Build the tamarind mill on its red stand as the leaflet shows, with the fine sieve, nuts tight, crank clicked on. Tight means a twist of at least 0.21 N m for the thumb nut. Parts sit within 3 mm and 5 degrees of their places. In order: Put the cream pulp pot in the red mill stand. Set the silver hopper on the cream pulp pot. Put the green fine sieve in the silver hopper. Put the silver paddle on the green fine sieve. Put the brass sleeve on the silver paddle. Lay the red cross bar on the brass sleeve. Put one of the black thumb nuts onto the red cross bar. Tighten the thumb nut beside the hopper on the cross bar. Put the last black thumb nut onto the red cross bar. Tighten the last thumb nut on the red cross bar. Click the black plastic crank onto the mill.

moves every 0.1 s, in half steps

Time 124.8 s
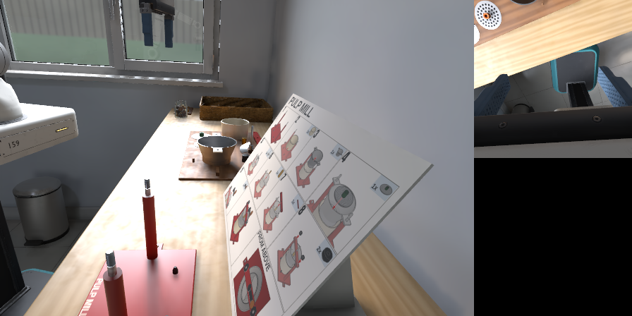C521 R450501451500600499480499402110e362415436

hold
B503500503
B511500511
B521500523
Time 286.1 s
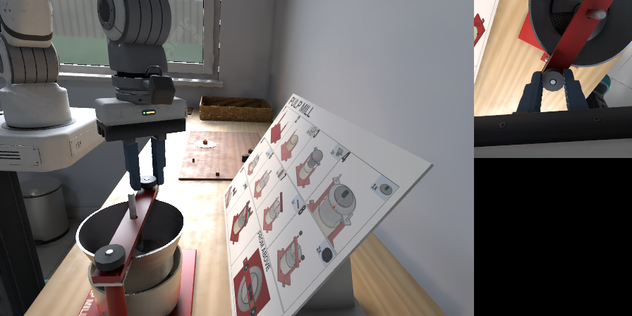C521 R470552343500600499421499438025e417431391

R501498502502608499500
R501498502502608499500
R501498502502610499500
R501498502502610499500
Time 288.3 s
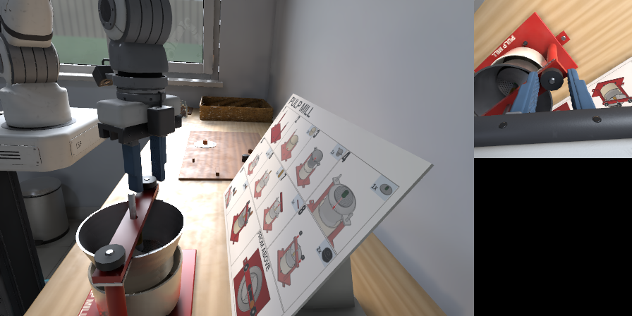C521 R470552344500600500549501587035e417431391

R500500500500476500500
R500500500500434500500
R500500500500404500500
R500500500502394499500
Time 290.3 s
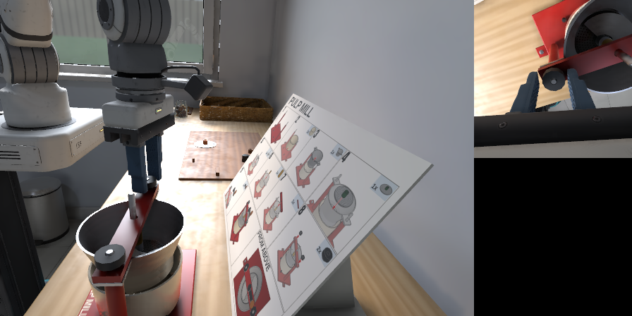C521 R470552344500600501489501401035e417432390

R500500500499392498500
R498500501499392498500
R500500500500392500500
R500500500500394500500
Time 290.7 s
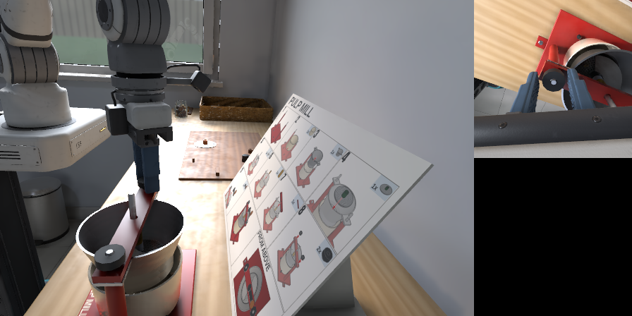C521 R470552344500600500562500422035e417432390

R500500500500392500500
R500500500499392498500
R500498500499392498500
R500498500499392498500
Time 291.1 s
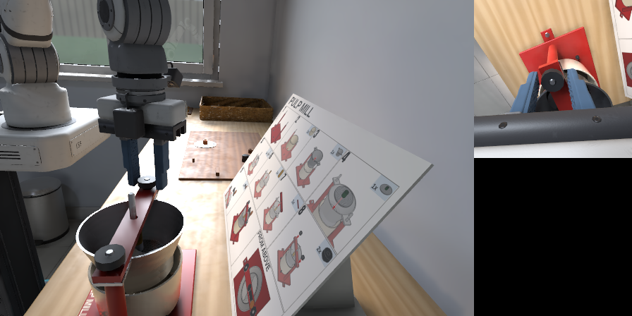C521 R470552344500600500599500488035e417432390

R500500500500416500500
R500500500500458500500
hold
hold
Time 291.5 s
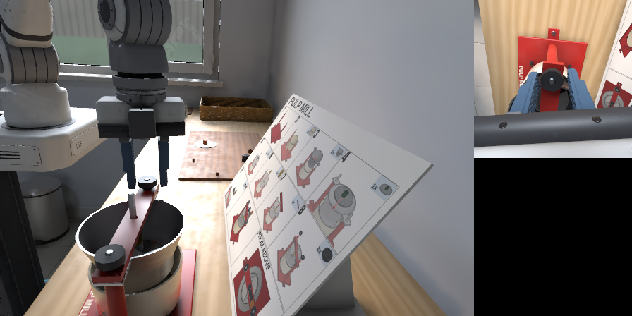C521 R470552344500600500596500527035e418432390

R498500501500500500465
hold
hold
hold
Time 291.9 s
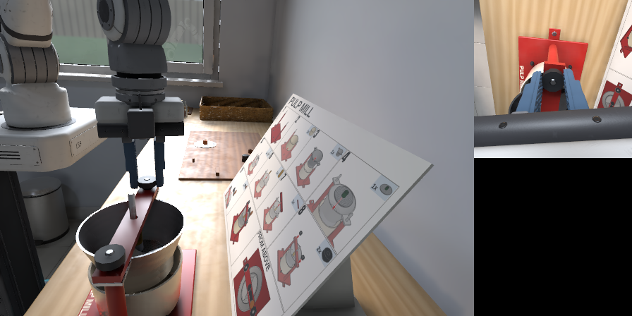C521 R470552344500600500596500527025e417432390

hold
hold
R502500499500508500500
R502500499500544500500
R502500499500584500500
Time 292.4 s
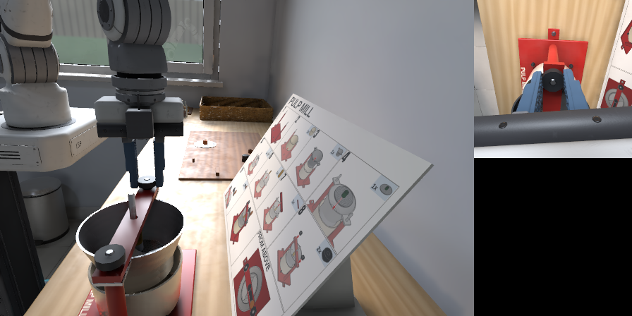C521 R470552344500600500599500515025e418432390

R502500499500604500500
R500500500500608500500
R500500500500608500500
R500500500500608500500
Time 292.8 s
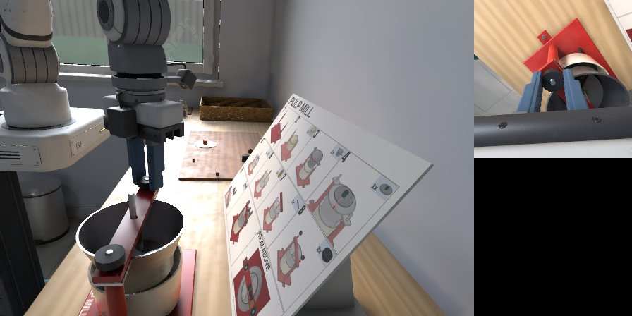C521 R470552344500600500582500442025e417431390

R500500500501608502500
R500500500501608502500
R498500501501606502500
R498500501501606502500
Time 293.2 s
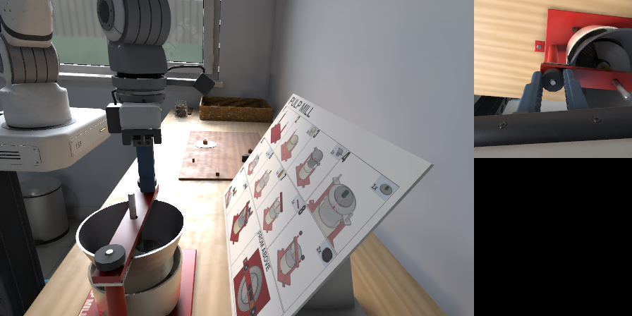C521 R470552343500600500517500402025e417431390

R498500501503608501500
R498500501503608501500
R499500503503608501500
R499500503503608501500
